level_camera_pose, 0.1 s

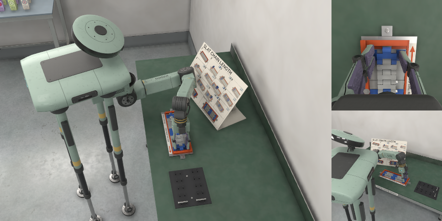R 71 1433 1102, 4 97 -26, -99 0 -14, 50. Base. Camera 2349, 0 73 68, 100 1 0
R518858526504597474401500486050 B500500500

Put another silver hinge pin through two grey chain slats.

R518853526504597474401500486050
